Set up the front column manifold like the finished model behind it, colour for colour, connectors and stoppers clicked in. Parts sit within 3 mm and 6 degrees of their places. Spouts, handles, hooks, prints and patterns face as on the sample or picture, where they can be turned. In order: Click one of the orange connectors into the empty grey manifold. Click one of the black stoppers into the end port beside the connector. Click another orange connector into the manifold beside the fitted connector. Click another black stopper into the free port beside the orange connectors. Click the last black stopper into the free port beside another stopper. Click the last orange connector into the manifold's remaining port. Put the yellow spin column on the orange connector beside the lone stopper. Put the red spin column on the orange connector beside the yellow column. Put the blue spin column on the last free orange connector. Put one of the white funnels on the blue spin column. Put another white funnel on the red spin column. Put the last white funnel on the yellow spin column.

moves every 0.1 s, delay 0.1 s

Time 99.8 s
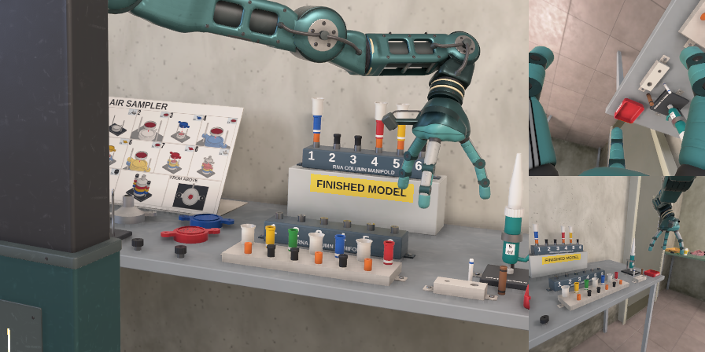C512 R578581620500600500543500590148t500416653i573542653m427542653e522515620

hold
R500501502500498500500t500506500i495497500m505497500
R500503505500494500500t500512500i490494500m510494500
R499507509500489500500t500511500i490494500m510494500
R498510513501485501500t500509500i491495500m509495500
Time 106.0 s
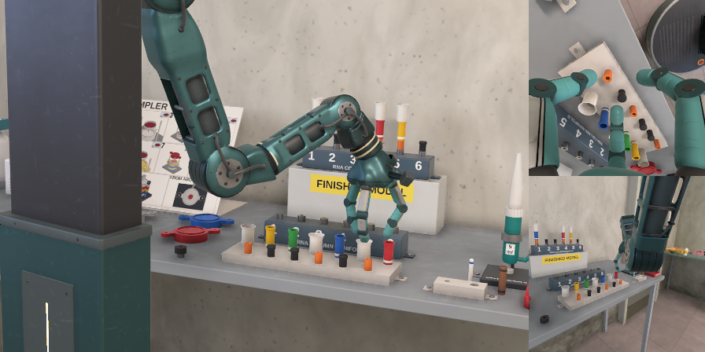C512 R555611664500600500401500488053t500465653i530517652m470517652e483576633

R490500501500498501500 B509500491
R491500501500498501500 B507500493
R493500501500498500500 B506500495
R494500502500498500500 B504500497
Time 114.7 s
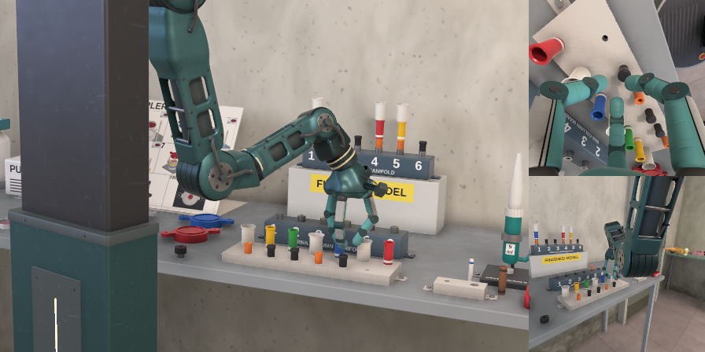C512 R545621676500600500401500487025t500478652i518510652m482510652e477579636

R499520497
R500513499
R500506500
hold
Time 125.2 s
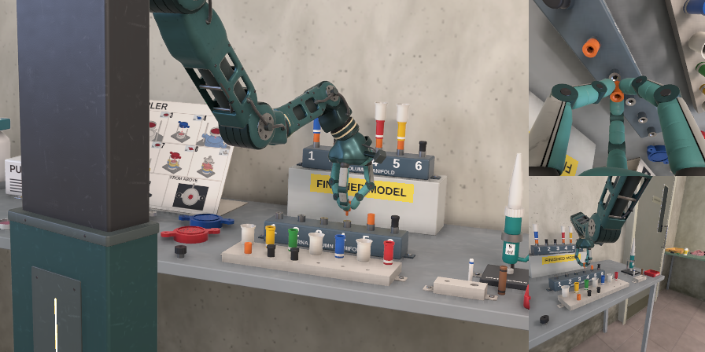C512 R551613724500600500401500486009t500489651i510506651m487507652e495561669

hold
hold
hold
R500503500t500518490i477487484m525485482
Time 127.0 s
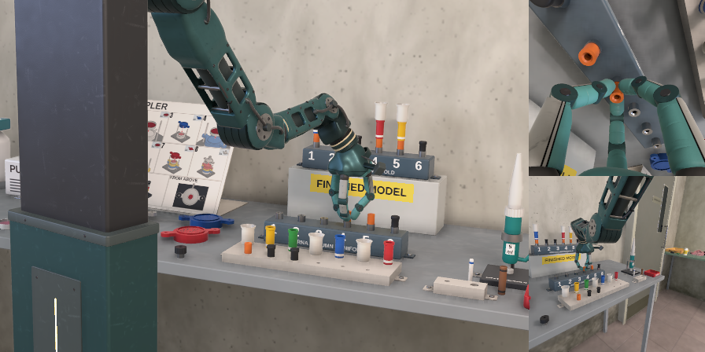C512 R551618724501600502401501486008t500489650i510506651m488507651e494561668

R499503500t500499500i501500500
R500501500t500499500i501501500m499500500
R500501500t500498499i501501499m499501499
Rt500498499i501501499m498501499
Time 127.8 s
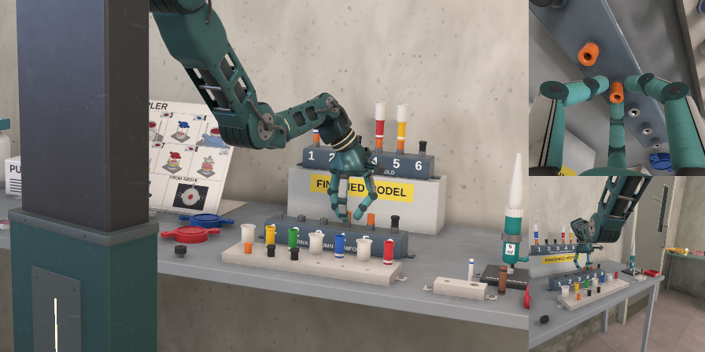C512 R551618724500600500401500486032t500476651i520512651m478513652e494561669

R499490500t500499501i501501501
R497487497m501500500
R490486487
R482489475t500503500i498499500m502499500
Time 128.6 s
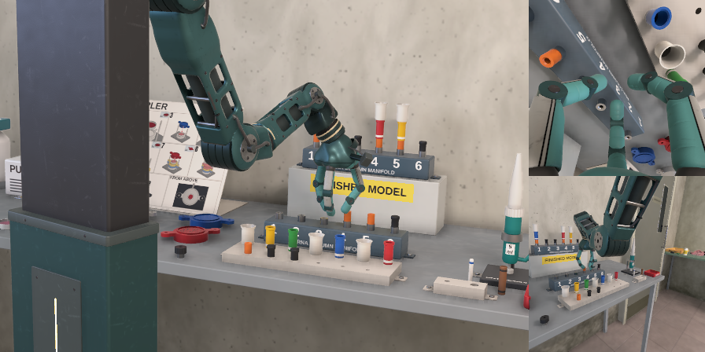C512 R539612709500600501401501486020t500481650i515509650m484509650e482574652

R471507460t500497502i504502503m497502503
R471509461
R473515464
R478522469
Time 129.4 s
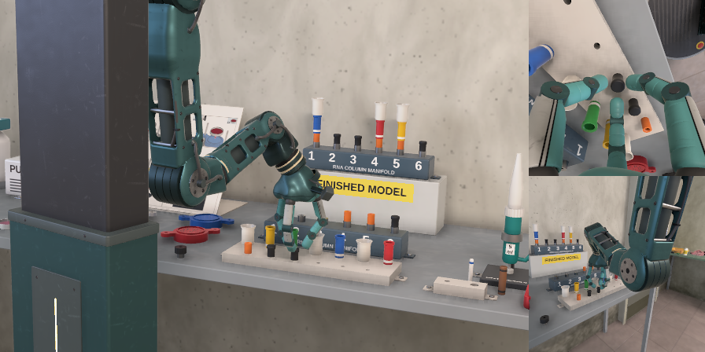C512 R520626684500600500401500486026t500479652i518511653m482511653e465581629

R500506500
hold
hold
hold
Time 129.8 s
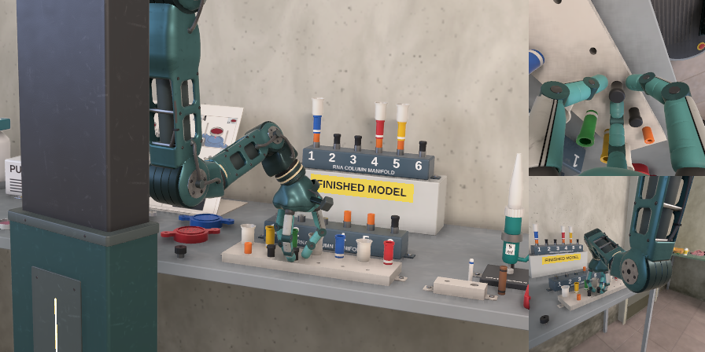C512 R520629684500600500401500486026t500479652i518511653m482511653e465581629

Rt500503500i498499500m503498500
R500500501t500505500i496497500m505497500
Rt500505500
Rt500505500i495497500m505497500
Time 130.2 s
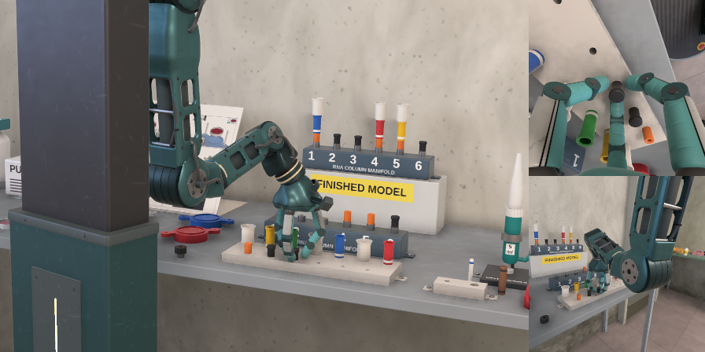C512 R520629684500600500401500486021t500481652i517510653m484509653e465581629

Rt500505500i495497500m504497500
R500499500t500502499i496498498m504498498
R500491500t500509495i488493492m512493492
R501481502t500515491i481489487m520489486
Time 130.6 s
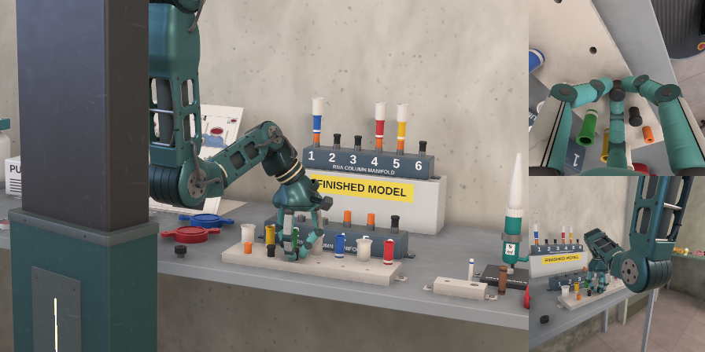C512 R520628684500600500401500486013t500485653i513507653m488507653e465581629

R504470511t500516491i480488486m521488486
R508464523
R514469536i479488486m521488486
R517480545
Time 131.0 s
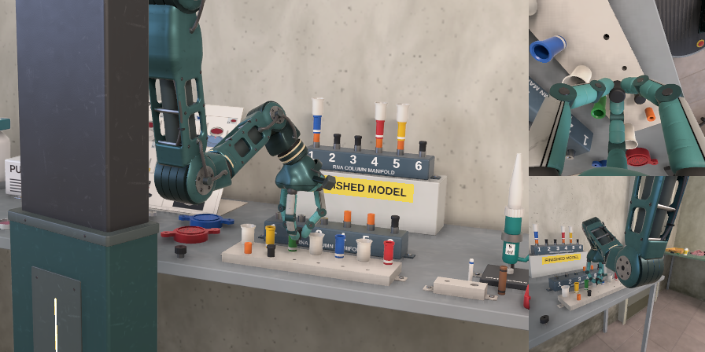C512 R523615691500600501401500486010t500487651i512507651m489506652e472579639

R519489549
R519494550
R519497550
R518498548
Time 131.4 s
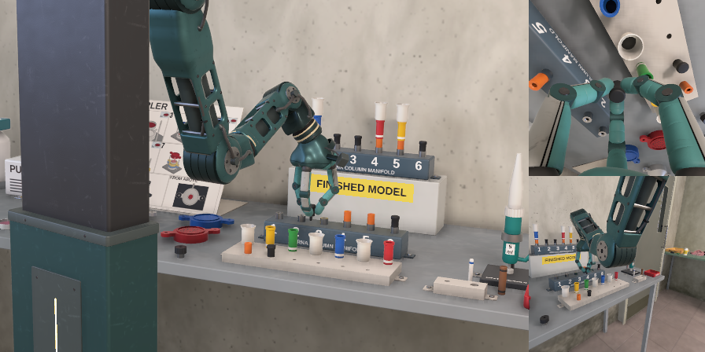C512 R530611709500600500401500486010t500487651i512507651m489506652e480574654

R515501541
R512504533
R508507520
R504508509
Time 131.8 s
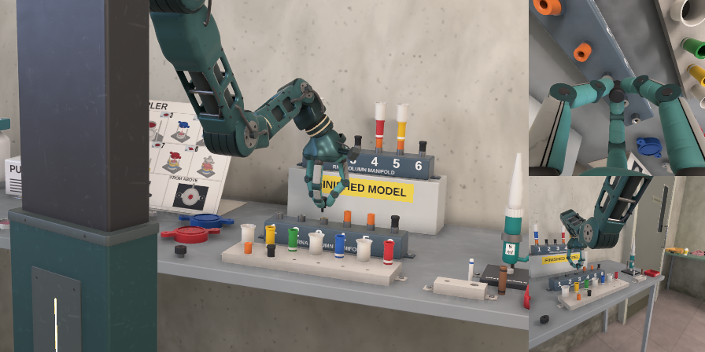C512 R537611727500600499401500486010t500487651i512507651m489506652e487564669

R501505502
hold
hold
hold
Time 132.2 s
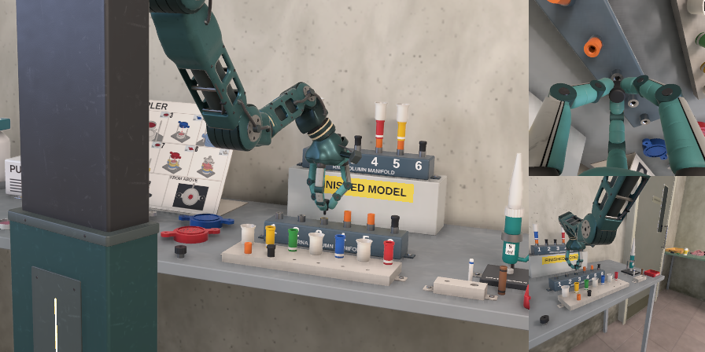C512 R538613730500600500401500486010t500487651i512507651m489506652e488563670

R500503500t500519489i476486483m524486483
R500505500t500522486i472483478m528484478
R500506500t500523486i471483477m529483477
R500506500
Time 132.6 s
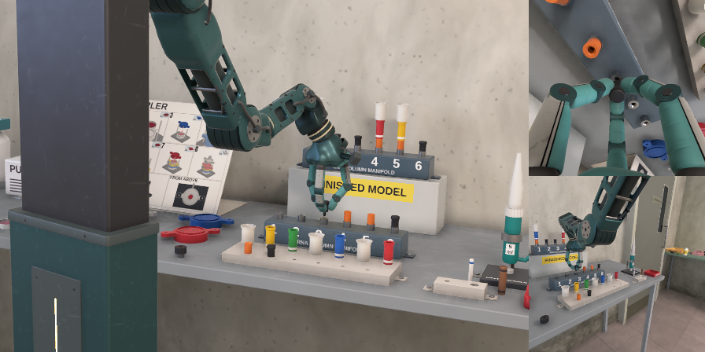C512 R538615730500600500401500486010t500487651i512507651m489506651e488563670

R500509499
R500511499
R500512498
R499512497
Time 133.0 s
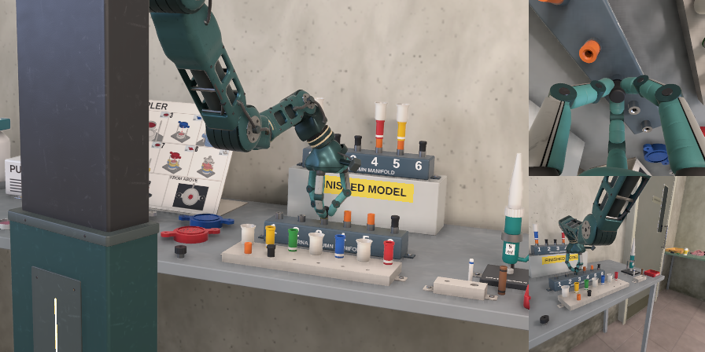C512 R538618730500600500401500486010t500487651i512507651m489506651e488563670

R498516497
R498518496
R498519496
hold
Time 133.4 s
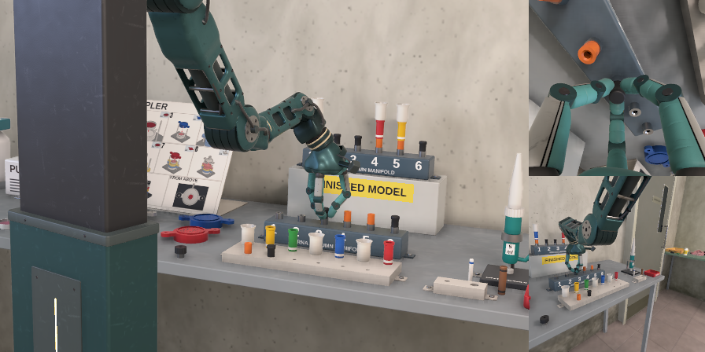C512 R538619730502600502401502486009t500487651i512507651m489506651e488563670

R498519496
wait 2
R499514497
R499508498
R500503499
R501499499
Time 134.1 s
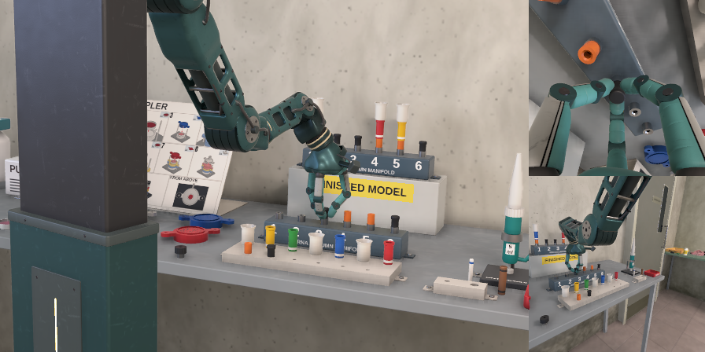C512 R538619730501600501401501486009t500487651i512507651m489506651e488563670

R501498499
R501497499
hold
hold
R501499499t500512494i484491490m516491490
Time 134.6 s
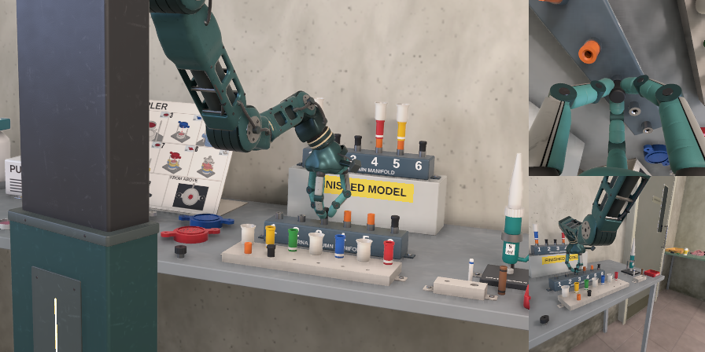C512 R538618730500600500401500486010t500487651i512507651m489506651e488563670

Rt500499500i499500500m501500500
R500500499i501500500m499500500
Rt500499500i501501500m499500500
Rt500499499i501501499m499500499
Rt500498499i502501499m499501499
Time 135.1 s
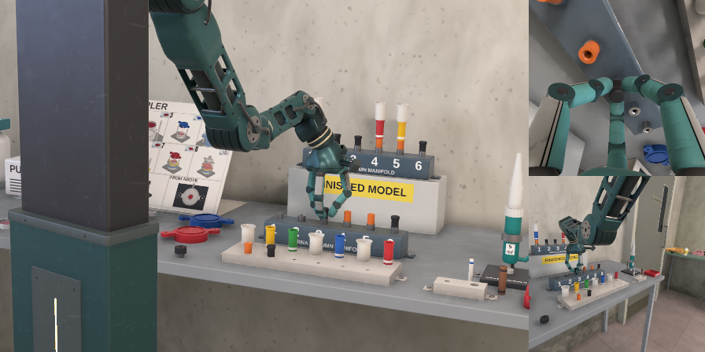C512 R538618730500600500401500486015t500485652i514508652m487508652e488563670

R500498500t500490500i508504500m491505500
R500495500t500491501i507504501m490506500
R500489500i506503501
R498484497t500498501m497502501
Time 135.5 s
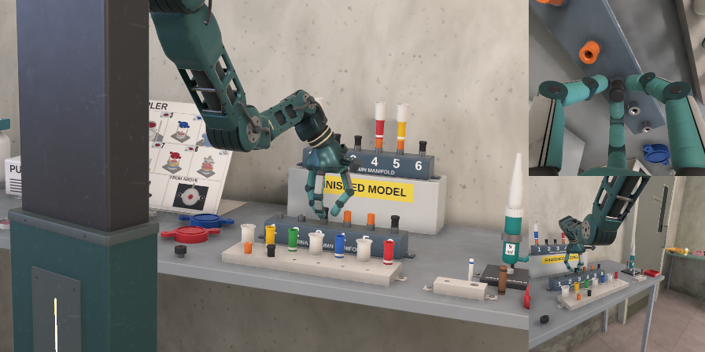C512 R538617730500600500401500486029t500477651i519511651m480511652e488563670

R491482487t500499501m500500501
R483483476t500501501i499499501
R476490467t500501500i500500501m502499500
R472498461t500507498i492495497m509495497
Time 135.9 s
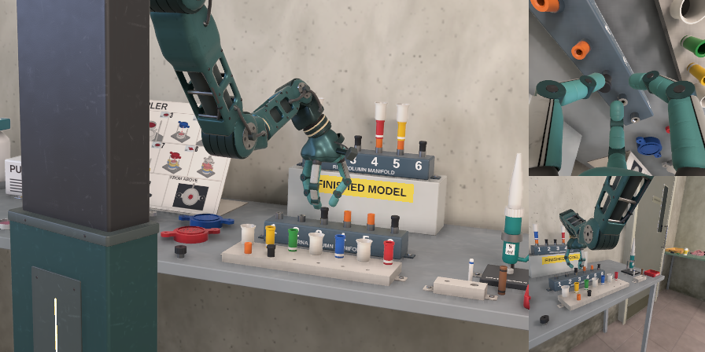C512 R533609723500600501401500486034t500476653i521512652m477513653e483569662

R470505459t500502500i498499500m502499500
R470508459t500504499i495497498m504498498
R471512460t500509496i489493495m511494495
R472515461t500499501i501501501m499500501
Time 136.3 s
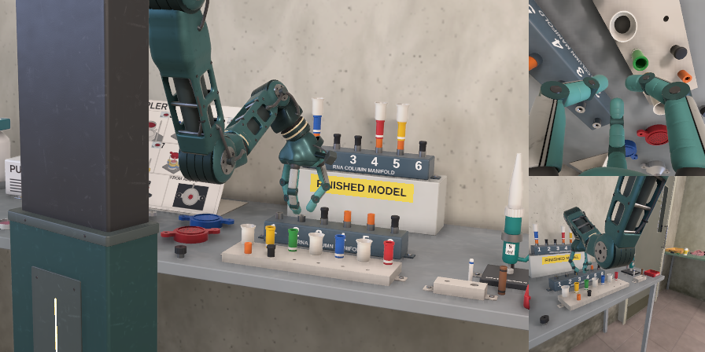C512 R520611705501600501401501486023t500480652i516509651m483510651e473578645

R474520464t500496502
R478525469
R485528479
R492527490
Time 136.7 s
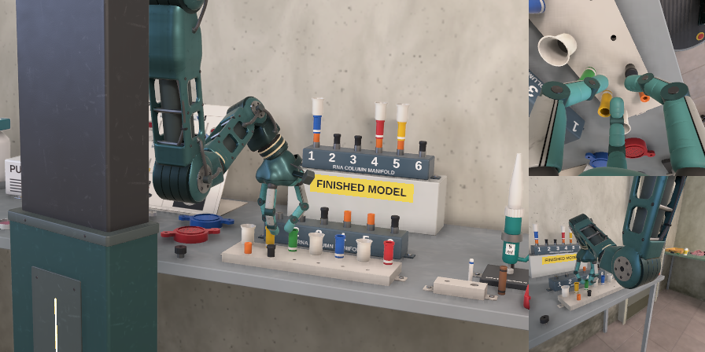C512 R510619692500600500401500486025t500479652i517510652m482510652e466581632

R497521497
R500513500
R501506500
hold
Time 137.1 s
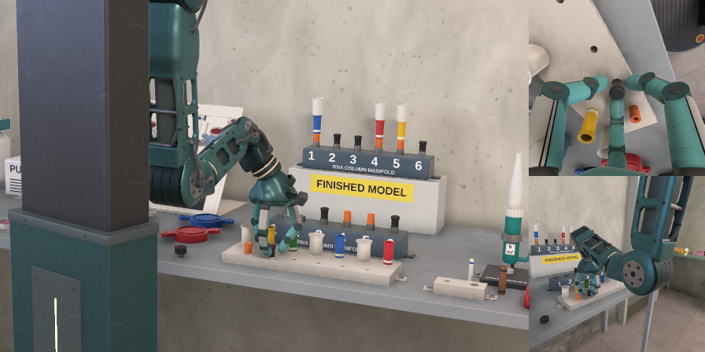C512 R508628689500600500401500486026t500479653i518511652m481511652e464581628

hold
hold
R499500500t500503500i498499500m502499500
Rt500505500i496498500m507496500
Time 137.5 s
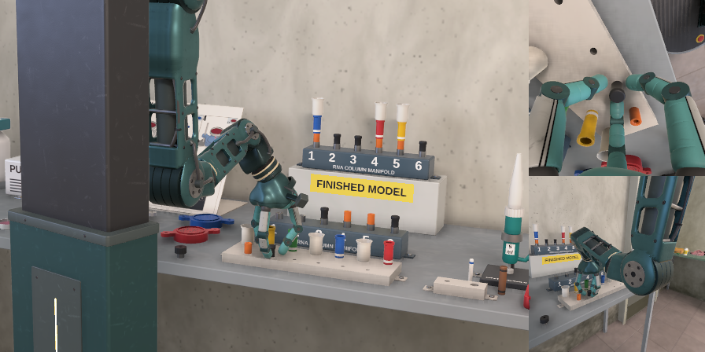C512 R508629689500600500401500486026t500479653i518511652m481511652e463581628

Rt500505500i496498500m506497500
Rt500505500i496497500
R500500500t500505500i496497500m504498500
R500499500i496497500
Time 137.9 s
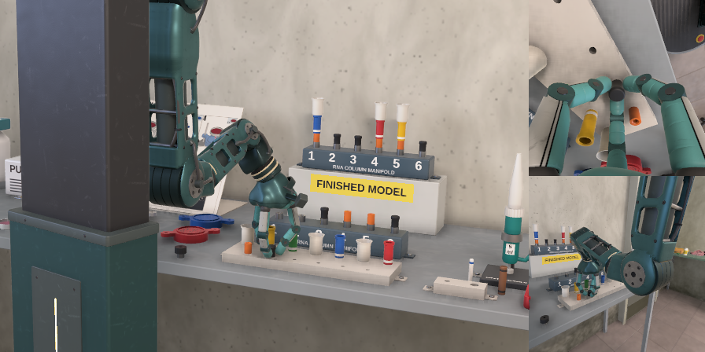C512 R508629689500600500401500486016t500484653i515508653m487508652e463581627

R500492500t500506496i492495495m509495495
R501483502t500512492i484491489m517490489
R504474513t500514492i482490488m518489488
R509470525t500515492i481489488m519489487
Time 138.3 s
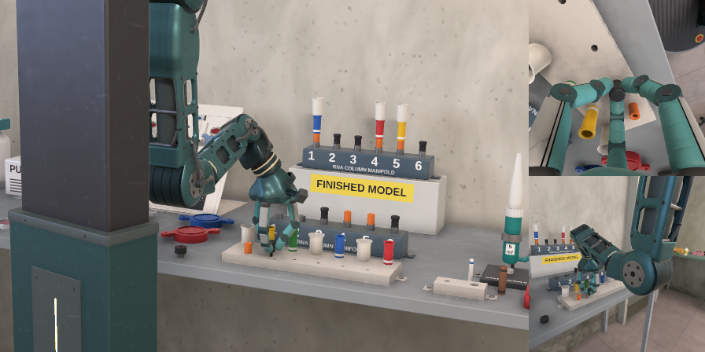C512 R508625690500600500401500486011t500486652i512507652m489507652e464581628

R514475537t500516492i480488487m520488486
R517483545t500516491i480488486
R518490549
R518493550
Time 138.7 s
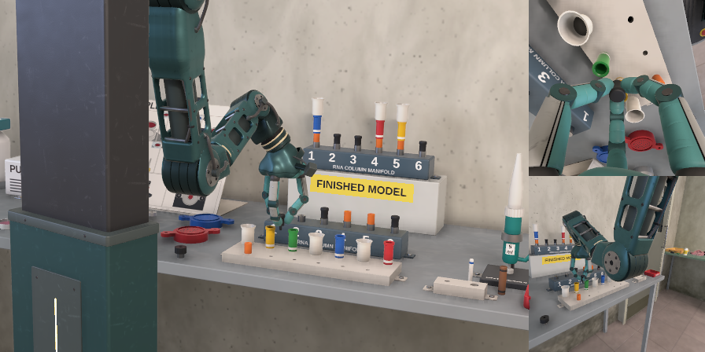C512 R515614707500600500401500486010t500487651i512507652m489506652e473576650

R517495548
R516496546
R514498540
R512500532
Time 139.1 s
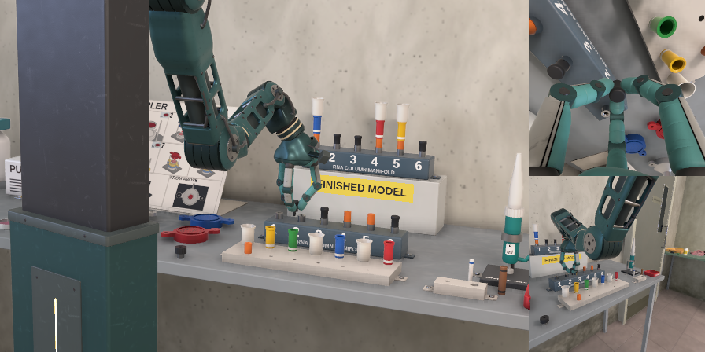C512 R522612725500600500401500486010t500487651i512507651m489506652e479570664

R508502520
R504504510
R501503503
hold
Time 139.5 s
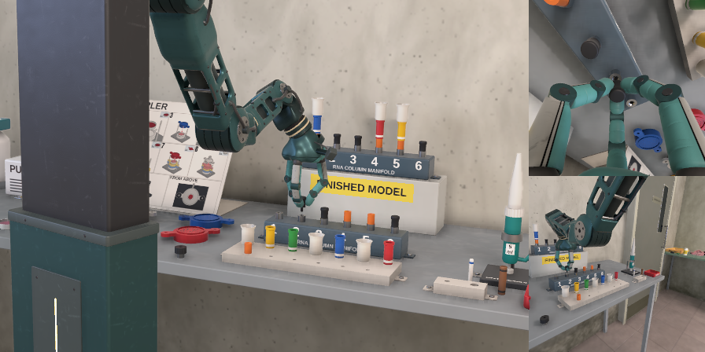C512 R526613735500600500401500486010t500487651i512507651m489506652e482563672

hold
hold
R500503500t500519489i476486483m524486482
R500505501t500523486i472484478m528484477
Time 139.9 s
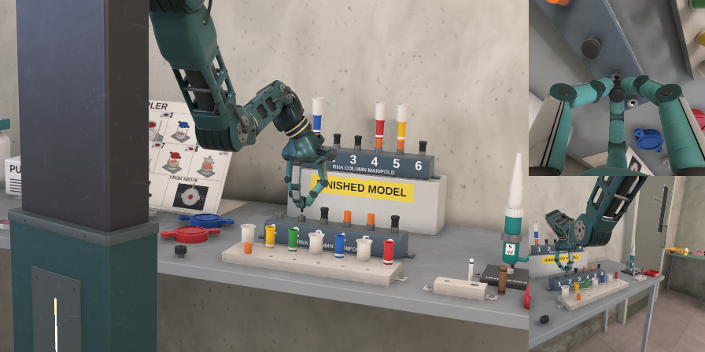C512 R526614735500600500401500486010t500487651i512507651m489506652e482563672

R500506501i471483477m529483476
R500506500
R500509499
R500511499
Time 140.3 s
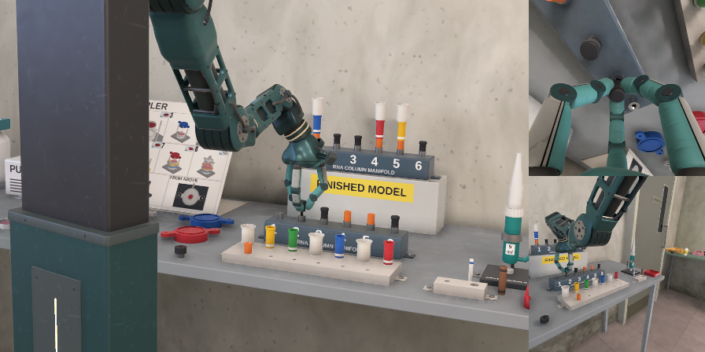C512 R526616735500600500401500486010t500487651i512507651m489506651e482564672

R499512499
R499513497
R498517497
R498519496
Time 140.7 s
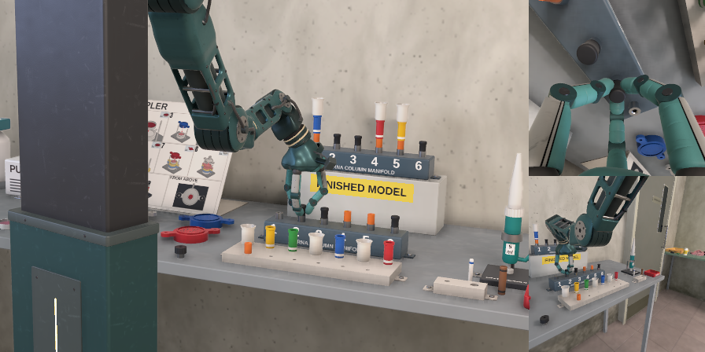C512 R526619735501600502401501486009t500487651i512507651m489506651e482564672

R498519496
R498520496
hold
hold
R499514497
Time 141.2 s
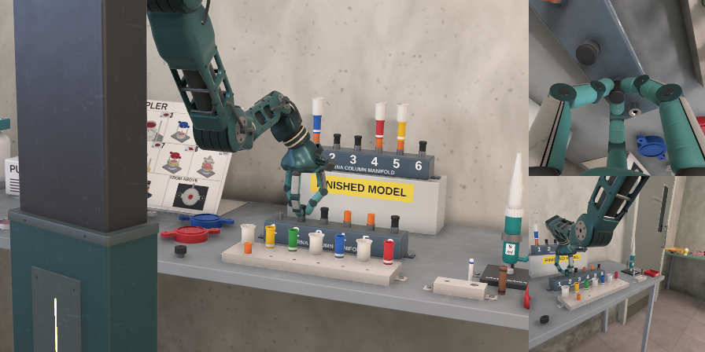C512 R526619735502600502401502486009t500487651i512507650m490506650e482564672

R499508498
R500504499
R500499500
R500498500
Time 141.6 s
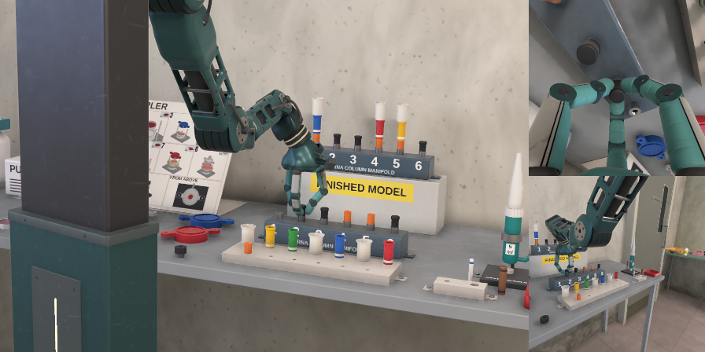C512 R526618735500600500401500486009t500487651i512507651m490506651e482564672

R500498500
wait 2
R500499499t500512493i484491490m516491490
R500500499t500500499i499500500m501500500
Rt500499500i501500500m499500500
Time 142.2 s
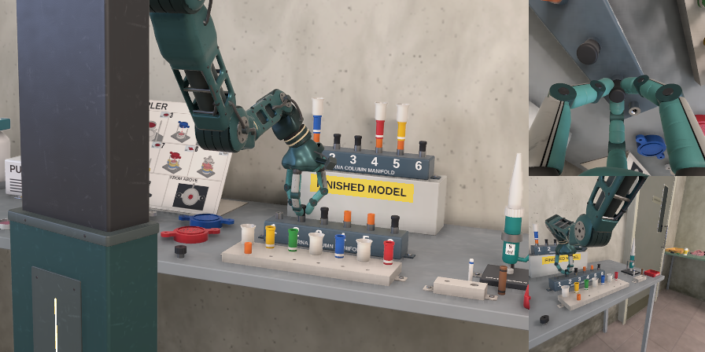C512 R526618735500600500401500486011t500486651i513507651m489507651e482564672

Rt500499500i501501500m499501500
Rt500499500i501501500
Rt500498499i502501499m499501499
R500499499t500491500i508504500m491505500
R500496499t500491501m489506501
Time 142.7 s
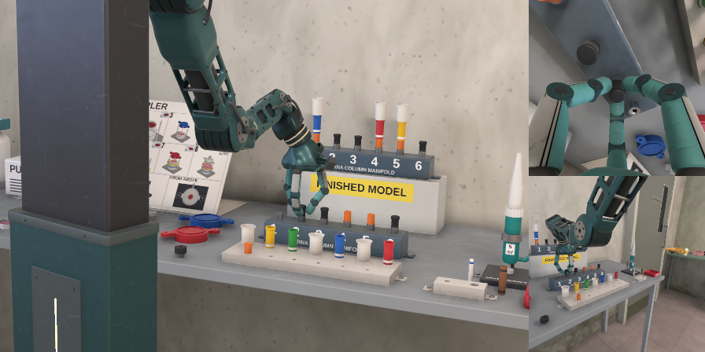C512 R526618735500600500401500486016t500484651i514508651m487508651e482564672

R500490499i506503501m492505501
R498484498m497502501
R491481488
R483483476t500502500i499499500m502499500
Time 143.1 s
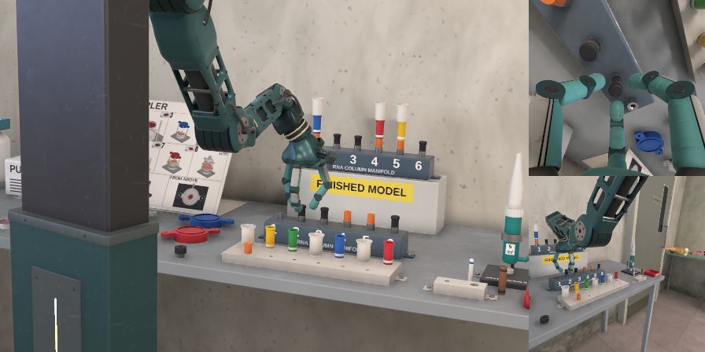C512 R525614734500600500401500486034t500475652i521512652m477513652e482564671

R476491466i498499500m503498499
R472498460t500510496i487493495m514492494
R471504458t500502500i498499500m502499500
R471508459t500506498i492496497m508495497
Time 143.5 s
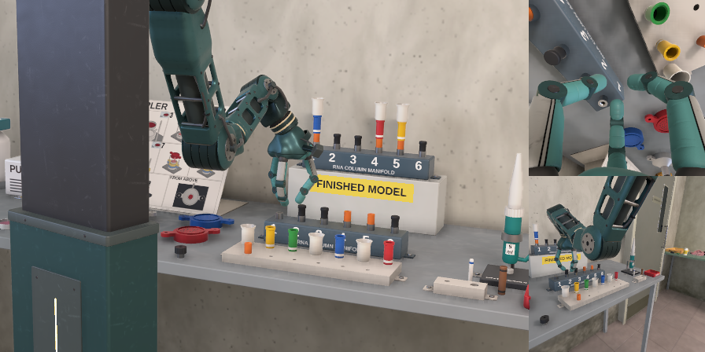C512 R516609721500600501401500486025t500479651i518510651m482510651e476572660

R472511460t500497502i505503503m495503503
R473515461i504502502m496502502
R475520464t500496502
R478525468i502501501
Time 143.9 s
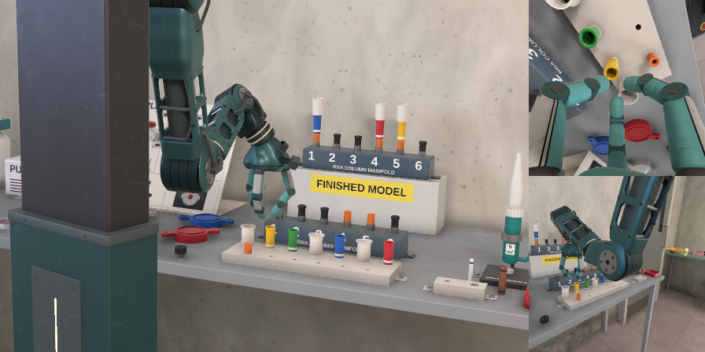C512 R502615702500600501401501486025t500479652i518510652m482510652e466580637

R485527479
R493526489
R498520497
R499514500
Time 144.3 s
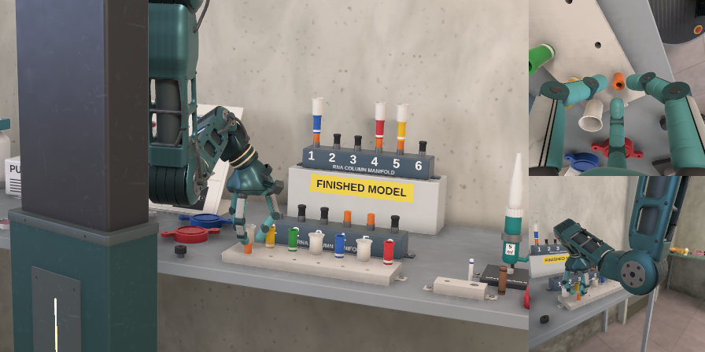C512 R496626694500600500401500486027t500478652i519511652m481511652e463581629

hold
hold
R500500499
hold
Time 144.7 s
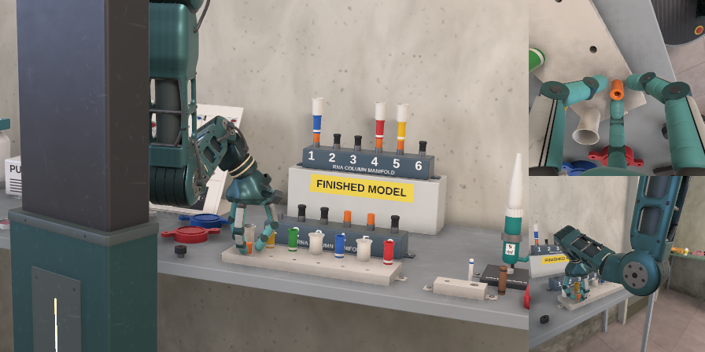C512 R496628694500600500401500486027t500478652i519511652m481511652e463581628

hold
hold
Rt500506500i495497500m504498500
R501500500t500510500i491495500m509495500
Rt500505498i494496497m506497498
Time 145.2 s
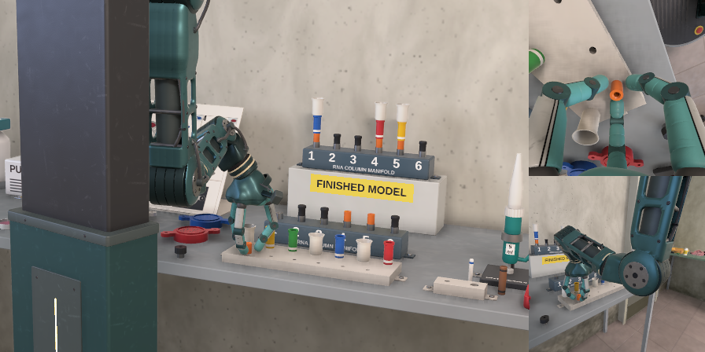C512 R496628694500600500401500486018t500484653i515509653m485509652e463581628

Rt500501500i498499500m501500500
Rt500504499i496498498m504498498
R500499501t500511496i487492494m513493494
R500491500t500516492i480488488m520489488
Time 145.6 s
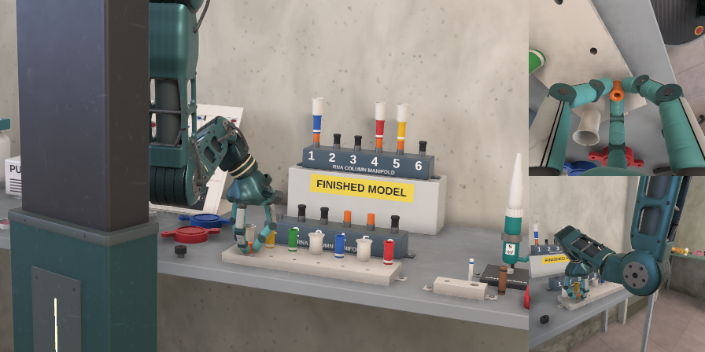C512 R496628694500600500401500486012t500486652i512507652m487508652e463581628

R500481502t500512494i485491491m516491491
R504470512
R508464523
R513470535
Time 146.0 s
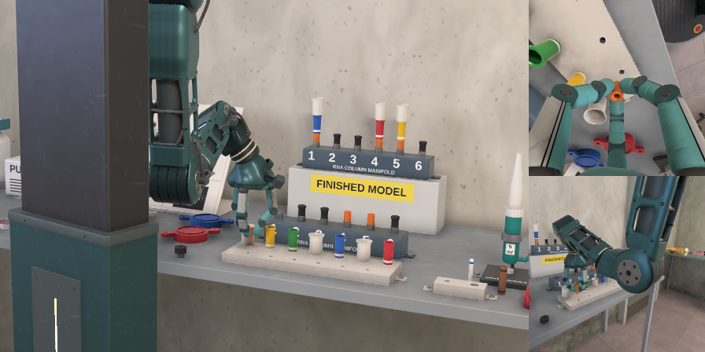C512 R497619697500600501401500486010t500488652i511506651m487507652e464581632

R516479545
R518488550
R518494551
R518497550t500512494i485492491m517490490
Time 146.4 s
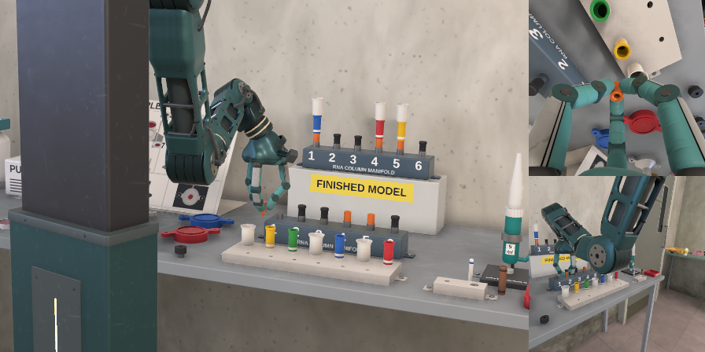C512 R506611719500600500401500486010t500488652i511506651m487507652e471574657

R517499548t500514493i483491489m519489488
R514502541t500515491i480489487m521488486
R511504533t500516491i479489486m522487485
R507507521i480489486
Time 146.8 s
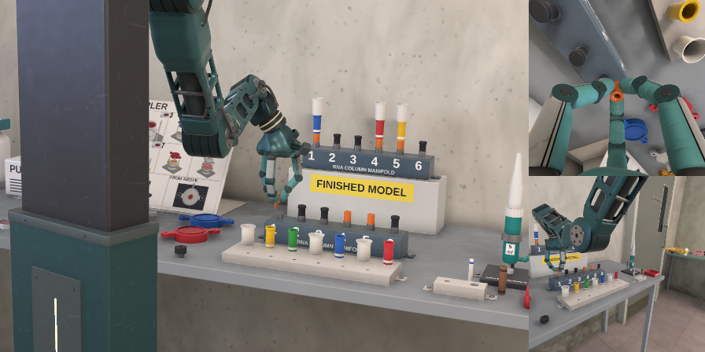C512 R512611737500600499401500486009t500488651i510506651m487507652e476564673

R504507510
R501505503
hold
hold
